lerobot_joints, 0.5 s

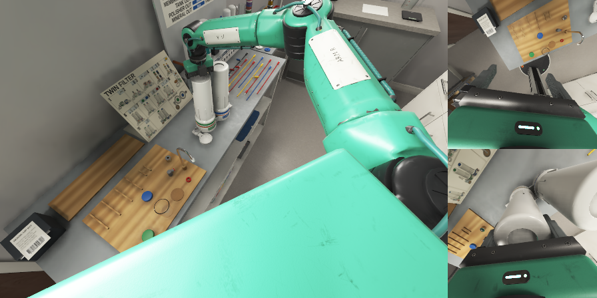R joints 97 25 -115 61 -74 74 30, 754 -221 262, 1 0 -100, 6 -100 0, 87. L joints -10 129 34 123 132 -84 46, 402 299 549, 0 0 -100, 0 -100 0, 110. Torso joints 831. Base. Head -25 57. Camera 118 -30 749, 49 -24 -84, -43 -90 0
{"right_j1.pos": 97.0, "right_j2.pos": 24.7, "right_j3.pos": -114.9, "right_j4.pos": 61.5, "right_j5.pos": -73.6, "right_j6.pos": 73.6, "right_j7.pos": 29.8, "right_grip.pos": 79, "left_j1.pos": -10.0, "left_j2.pos": 128.9, "left_j3.pos": 33.5, "left_j4.pos": 123.2, "left_j5.pos": 132.3, "left_j6.pos": -83.9, "left_j7.pos": 46.2, "left_grip.pos": 100, "t1.pos": 830.7, "forward.pos": 0.0, "left.pos": 0.0, "turn_left.pos": 0.0, "pan.pos": -25.5, "tilt.pos": 56.7}

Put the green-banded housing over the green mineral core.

{"right_j1.pos": 98.5, "right_j2.pos": 23.2, "right_j3.pos": -119.5, "right_j4.pos": 60.6, "right_j5.pos": -69.7, "right_j6.pos": 72.2, "right_j7.pos": 89.5, "right_grip.pos": 70, "left_j1.pos": -10.1, "left_j2.pos": 128.9, "left_j3.pos": 33.5, "left_j4.pos": 123.1, "left_j5.pos": 132.2, "left_j6.pos": -83.8, "left_j7.pos": 46.1, "left_grip.pos": 100, "t1.pos": 831.1, "forward.pos": 0.0, "left.pos": 0.0, "turn_left.pos": 0.0, "pan.pos": -25.4, "tilt.pos": 56.6}
